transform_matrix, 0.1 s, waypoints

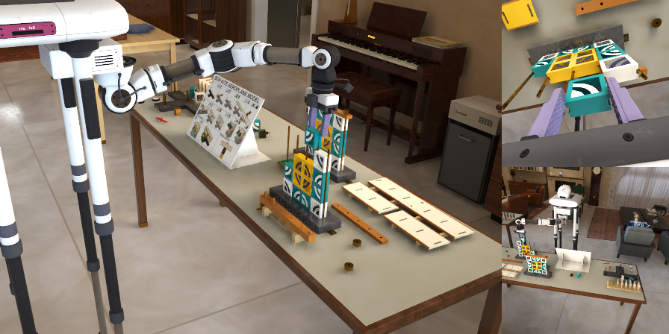R 756 -372 301, -5 0 -100, -1 -100 1, 53. Base. Camera -180 -1591 883, 45 79 -43, 87 -49 2
matrix: 0.999 -0.012 -0.052 0.756 -0.012 -1.000 -0.005 -0.372 -0.052 0.005 -0.999 0.301; gripper: 0.053
base: 0.000 0.000 0.000

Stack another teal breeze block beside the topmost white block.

matrix: 0.999 -0.012 -0.052 0.755 -0.012 -1.000 -0.005 -0.372 -0.052 0.005 -0.999 0.279; gripper: 0.043
